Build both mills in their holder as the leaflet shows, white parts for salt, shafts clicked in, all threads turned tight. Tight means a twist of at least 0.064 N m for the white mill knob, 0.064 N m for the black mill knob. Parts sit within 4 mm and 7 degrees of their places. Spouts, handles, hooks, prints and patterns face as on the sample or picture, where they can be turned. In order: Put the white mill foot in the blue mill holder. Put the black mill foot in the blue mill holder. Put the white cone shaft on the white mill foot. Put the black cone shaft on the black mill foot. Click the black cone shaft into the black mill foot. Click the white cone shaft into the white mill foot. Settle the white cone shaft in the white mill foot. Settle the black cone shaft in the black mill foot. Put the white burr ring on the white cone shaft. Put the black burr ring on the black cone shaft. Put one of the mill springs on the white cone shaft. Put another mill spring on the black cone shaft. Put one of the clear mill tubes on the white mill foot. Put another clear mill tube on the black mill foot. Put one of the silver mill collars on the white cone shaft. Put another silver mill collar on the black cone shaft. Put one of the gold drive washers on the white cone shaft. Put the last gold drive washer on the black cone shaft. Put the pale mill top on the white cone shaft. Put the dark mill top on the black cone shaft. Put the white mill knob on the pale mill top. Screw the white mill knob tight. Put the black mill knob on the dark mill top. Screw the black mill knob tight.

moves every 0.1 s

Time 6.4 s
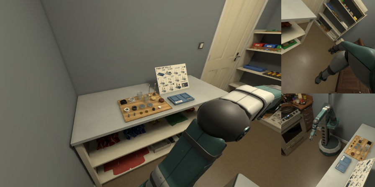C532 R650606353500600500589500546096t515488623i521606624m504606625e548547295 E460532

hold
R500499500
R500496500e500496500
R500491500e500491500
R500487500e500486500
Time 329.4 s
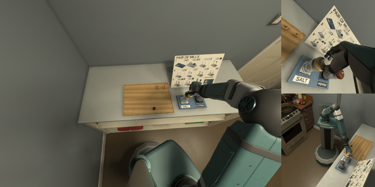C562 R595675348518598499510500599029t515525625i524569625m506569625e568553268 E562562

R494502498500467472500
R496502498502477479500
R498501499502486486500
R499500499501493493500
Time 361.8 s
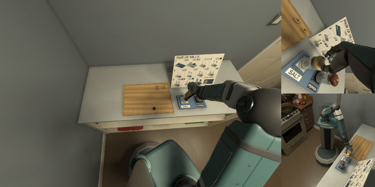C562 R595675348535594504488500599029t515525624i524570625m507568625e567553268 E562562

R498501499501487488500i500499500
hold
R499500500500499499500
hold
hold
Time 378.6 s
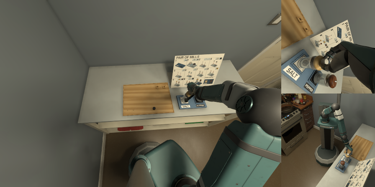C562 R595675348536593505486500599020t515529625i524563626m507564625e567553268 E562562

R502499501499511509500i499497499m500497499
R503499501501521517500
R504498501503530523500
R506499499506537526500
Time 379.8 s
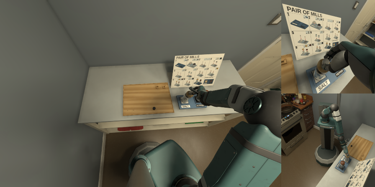C562 R596675347475593529575500566019t515530624i524564626m507564625e571554267 E562562

hold
R500499500499499499500t501505499i500497499
R500499500497495497500t500502500i500499500m500499500
R499499501494490494500t500499500i500501500m500501500
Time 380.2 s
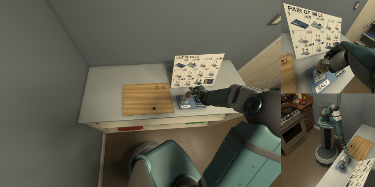C562 R596675347476593526574499568019t515529624i524564626m507564625e571553267 E562562

R498499503489482488500t500497500i500504500m500504500
R497499504486473483500t500496500i500504500m500504500
R496499504486466478500
R495500502488463476500t500499500i500502500m500502500
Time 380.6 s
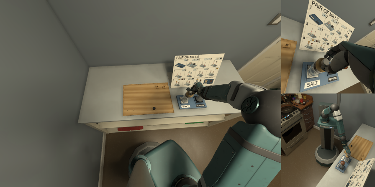C562 R595675348494600504544499590027t515526624i524568626m507567625e570554268 E562562

R495500501491464476500
R495500500495468477500
R496500500498476482500
R497500499499485488500
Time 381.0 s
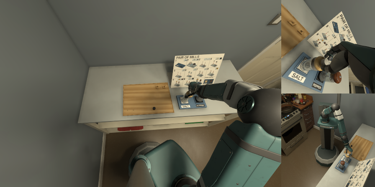C562 R595675348526597500500500600028t515526624i524568626m507569625e568553268 E562562

R499500499500493494500t500499500
hold
R500500500500500500500
hold
Rt500505500i500494500m499495500
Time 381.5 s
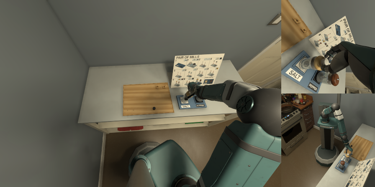C562 R595675348531595502494500600028t515525624i524568626m507568625e567553268 E562562

R500500500
Rt500505500i500494500m500495500
Rt500505500i500494500m500495500
Rt500502499i500498499m500499499
Rt500506498i499496498m500498498
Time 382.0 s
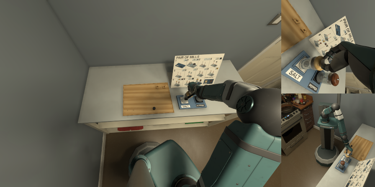C562 R595675348530595502494500600019t515529625i524563626m506563626e567553268 E562562

Rt501510497i499495498m500496498
Rt501511497
hold
R501499500500504503500i499494498
R502499501500509508500m500495498
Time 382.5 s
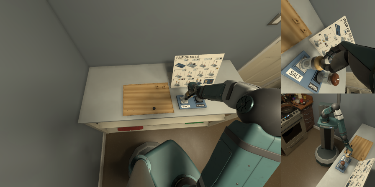C562 R595675348529596501496500600018t515530624i524563626m506564625e567553268 E562562

R503499500501518514500
R504499500503525519500
R505499499506531522500
R505499498509534523500
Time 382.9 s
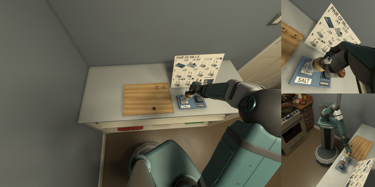C562 R595675348504600499530499596018t515530624i524562625m507563625e569554268 E562562

R504499497511533521500
R503500497512529519500
R502500497510521514500
R501500498507514509500
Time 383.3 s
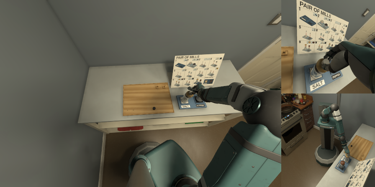C562 R595675348480596518566500575018t515530624i524562625m507563625e571553267 E562562

R501500499504507504500
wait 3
Rt501505499i499498500m500498500
Rt499500500i500499500m500499500
Rt500498500i500502500m500502500
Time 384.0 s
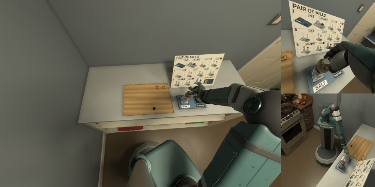C562 R596675348478595522570499571020t515528624i524563626m507563625e571553267 E562562

Rt500497500i500503500m500503500
hold
hold
Ri500502500
Rm500501500
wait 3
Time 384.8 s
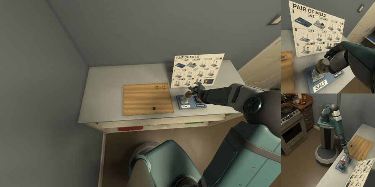C562 R596675348478595522570500571026t515526624i524567626m507567625e571553267 E562562

R499500500496493496500
R498500501492485491500
R497499503489474484500
R496499504487465477500
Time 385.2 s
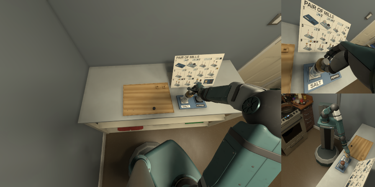C562 R595675348488599509554499584026t515526624i524567626m507567625e570553267 E562562

R495499503488460473500
R495500501491461473500
R495500500495469478500
R496500499498479484500
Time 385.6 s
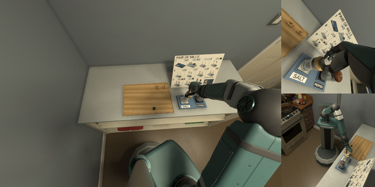C562 R595675348523597499503500600026t515526624i524567626m507567625e568553268 E562562

R498500499500489491500
hold
hold
Rt500505500i500494500m500495500
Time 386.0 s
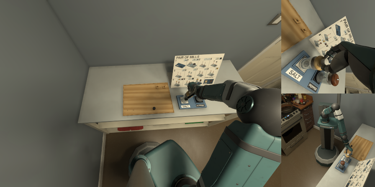C562 R595675348531595502493500600026t515526624i524567626m507567625e567553268 E562562

R500500500
Rt500505500i500494500
Rt500501500i499498500m500499500
Rt501505499i499497499m499498499
Rt501509497i499495498m499496498
R501500500500501501500t501511497i499494498m499495498
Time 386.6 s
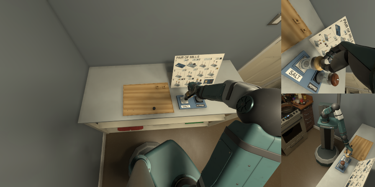C562 R595675348531595502493500600019t515529625i524562626m506564625e567553268 E562562

R501500500500504504500
R502499500500509508500t501511497i499494498m500495498
R503499500501518513500
R504499500503525519500
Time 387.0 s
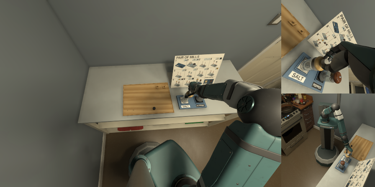C562 R595675348520598498508500600018t515530624i524562626m506563625e568553268 E562562

R505499499506531522500
R505499498509534523500
R504500497511533521500
R504501497512529519500
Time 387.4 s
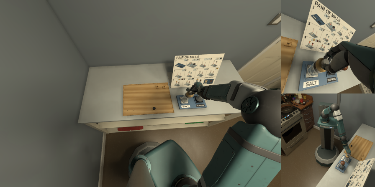C562 R595675348489599508552499585018t515530624i524562625m506563625e570553267 E562562

R503501497510521513500
R502500498507514509500
R501500498
hold
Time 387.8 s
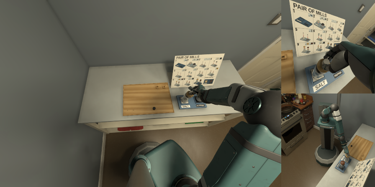C562 R595675348478595522570500572018t513530624i524562625m506564625e571553267 E562562

R500500499501500500500
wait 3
Rt502505499i499497499m500497499
Rt499500500i500499500m500499500
Rt500498500i500502500m500502500
Rt500497500i500503500m500503500
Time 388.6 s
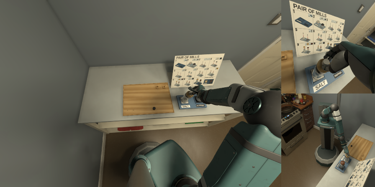C562 R595675347478595522570499572020t513528624i524562626m506564625e571553267 E562562

R501500500m500503500
Rt500499500
Ri500501500m499500500
Rt501500500i500502500m500499500
Rt502500500i500502500m501500500
Rm501501500
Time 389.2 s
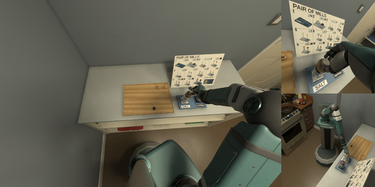C562 R596675348478595522570499571025t514527624i524567625m506567625e571553267 E562562

hold
hold
R499500501497495497500
R499500501493488493500
R498499502489478486500
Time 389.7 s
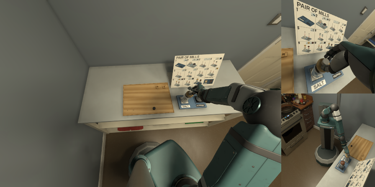C562 R595675348481597516564499577026t515527624i524567625m507568625e571554267 E562562

R497499503488470481500
R496499503489466478500
R495500502491467478500
R496500501494474482500
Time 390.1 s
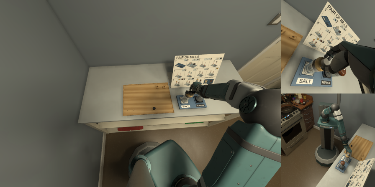C562 R595675348509600498523499597026t515527624i524567625m507568625e569554268 E562562

R497500500497482488500
R498500500499491494500
R499500500500497498500
hold
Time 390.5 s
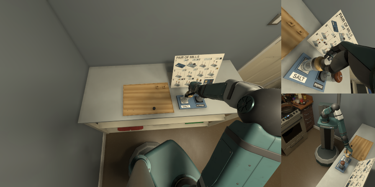C562 R595675348521598498507500600026t515527624i524567625m507568625e568554268 E562562

hold
Rt500504500i500494500m500495500
hold
Rt500504500
Rt500499500i499494500m499500500
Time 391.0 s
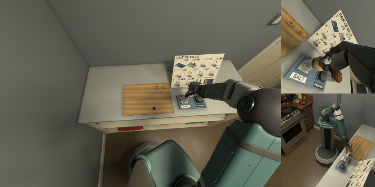C562 R595675348521598498507500600020t515528624i524562626m507564625e568554268 E562562

Rt501503499i499498499m500498499
Rt501508498i499497499m500497499
Rt501509498
Ri499496499m500497499
R501499500500502502500
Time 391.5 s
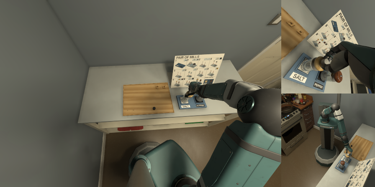C562 R595675348520598498507500600019t515529624i524562626m507564625e568554268 E562562

R501499500501507505500m500496499
R502499500502514510500
R503499499504522515500
R504499499506527518500
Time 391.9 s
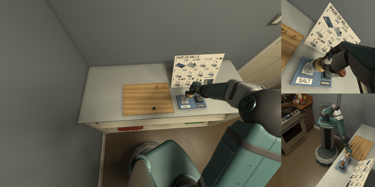C562 R595675348503600499531500595018t513529624i524561626m507564625e569554268 E562562

R504499498508528518500
R504500497508524515500t504509498m499495498
R503500497507518511500t505510498i499496499
R502500498505511507500m499494498
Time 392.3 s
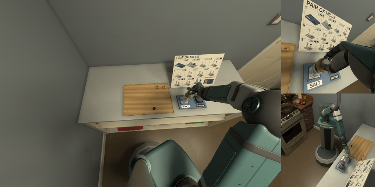C562 R595675348485598512558500581018t512530624i524561626m506564625e570553267 E562562

R502500499502505503500i499495498
hold
R501500499
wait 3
Rt502505499i500498499m500497499
Rt499500500i500501500m500499500
Rt500498500i500502500m500502500
Rt500497500i500503500m500504500
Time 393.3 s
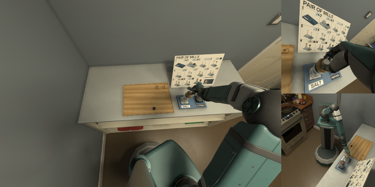C562 R595675348484598513560500580020t513528624i524562625m506565626e570553267 E562562

hold
Rt500498500m500502500
Rt500499500
hold
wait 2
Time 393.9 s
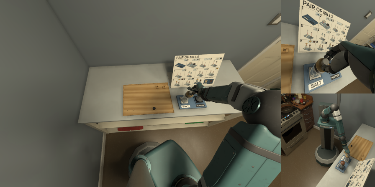C562 R595675348483598513560500580025t513526624i524565625m506568625e571553267 E562562

R499500500498494497500i500501500
R499500501495487492500
R497500502492478486500
R496500502490470481500t501499500i500503500
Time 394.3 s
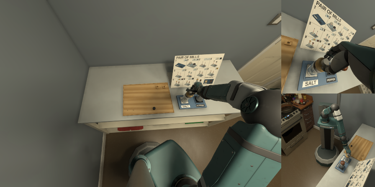C562 R595675348497600502540499592026t513526624i524565625m506568625e570554268 E562562

R495500501492466477500
R495500501494467477500
R496500500497474481500t501500500
R498500499499483486500
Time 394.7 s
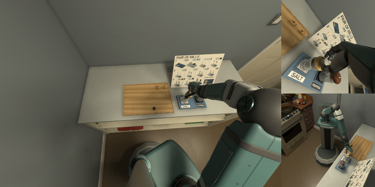C562 R595675348527596500499500600028t514525624i524568625m506568625e568553268 E562562

R499500499500491493500
hold
hold
Rt500505500i500495500m500495500
hold
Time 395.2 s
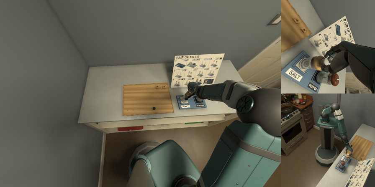C562 R595675348531595502494500600027t515526624i524568625m506567626e567553268 E562562

Ri500495500m500495500
Rt500499500i500495500m500494500
Rt500501500i500499500m500499500
Rt501505499i499498500m500498499
Rt501511498i499498499m500498498
Rt501512497i499496499m500495498
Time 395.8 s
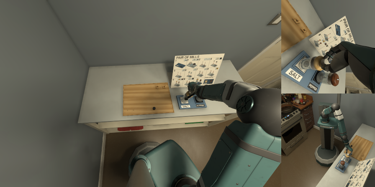C562 R595675348530595502494500600019t515529624i524563626m506563626e567553268 E562562

Ri499495498m500495498
R501500500500504503500t501511497i499494498m500493498
R501499500500510508500
R503499500501518514500
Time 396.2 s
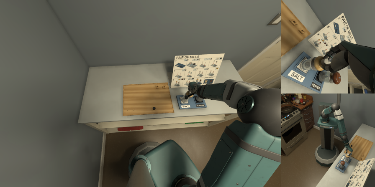C562 R595675348523597499503500600018t514530624i524562625m507563626e568553268 E562562

R504499500503525518500
R505499499506531522500
R505499498509534523500
R504500497511533521500t506511497m499493497
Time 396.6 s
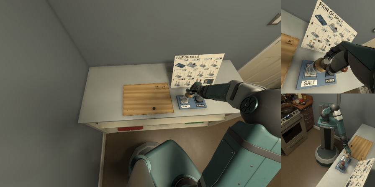C562 R595675348492600505547499588018t511530624i524562625m507563626e569554268 E562562

R504500497512529519500
R503500497510522514500
R503500497507514509500
R502500498504507504500t508511498
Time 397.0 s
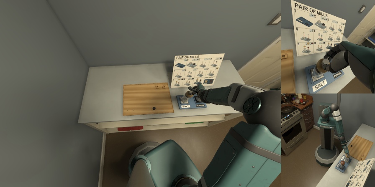C562 R595675348478595521569500572017t511530624i524562625m506563625e571553267 E562562

R501500499
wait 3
Rt504505499i499497499m500497499
Rt499500500i500499500m500499500
Rt500498500i500502500m500502500
Rt500496500i500504500m500504500
Rt502495500i500506500m500506500
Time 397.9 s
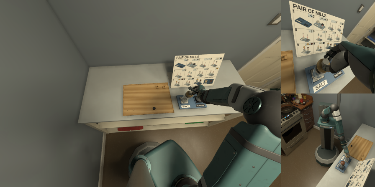C562 R595675348478595522570499571023t511527624i524565625m506566626e571553267 E562562

Rt503496500m500505500
Rt503498500m500502500
hold
Ri499500500
Rt501500500
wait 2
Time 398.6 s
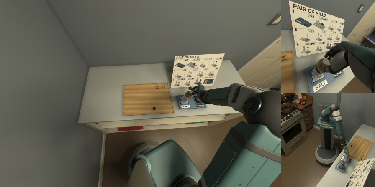C562 R596675347478595522570499571029t515525624i524569626m506569626e571553267 E562562

R500500501496494496500t500501500i500499500m500499500
R499500502492486492500
R497499503489476485500
R496499503488468479500
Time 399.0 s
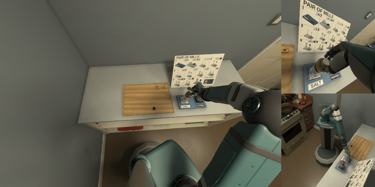C562 R595675348487599509555499583028t515525624i524568625m506568626e570554267 E562562

R495499503489463476500
R495500501491464476500
R496500500495471480500
R497500500498480486500
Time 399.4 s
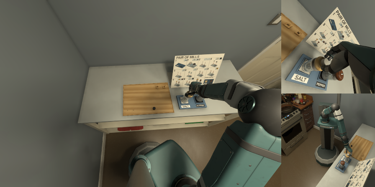C562 R595675348519598498509500600028t515526624i524568625m506568626e568553268 E562562

R498500500499490493500
hold
hold
R500500499500500500500t500504500i500495500m500494500
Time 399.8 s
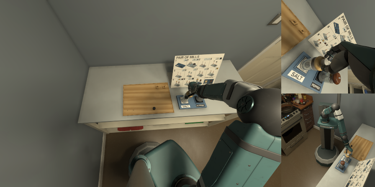C562 R595675348525597500500500600028t515526624i524568625m506568626e568553268 E562562

hold
Rt500504500i500495500m500494500
Rt500504500i500494500m500499499
R500500500t500502500i500498500m500498499
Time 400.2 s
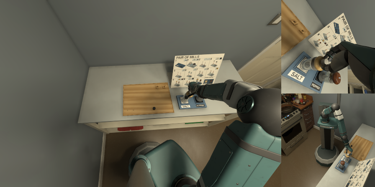C562 R595675348526597500500500600020t515528625i524563626m506564626e568553268 E562562

Rt501507498i500497499m500495498
Rt501509497i499496498m500494498
hold
R500500500500501500500t501510498i499495499m500494498
R501499500501504503500
R502499500501508506500
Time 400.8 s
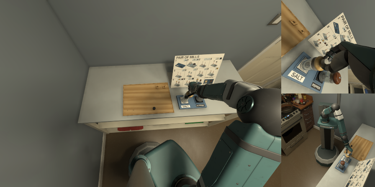C562 R595675348524597499502500600018t515529624i524562626m507563626e568553268 E562562

R503499500501515511500
R503499500503521515500
R504499499505527518500
R504500498507529519500t504511497m499493498
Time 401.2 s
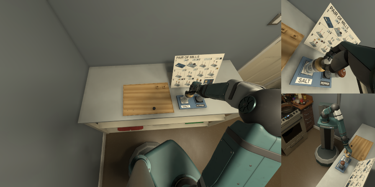C562 R595675348503600499530500595018t512529624i524561626m507563626e569554268 E562562

R504500497509528518500t505513496i499495498m499492497
R504500497510525516500t506514496i499494498
R503500497508519511500m500491497
R503500498506512507500t507513496
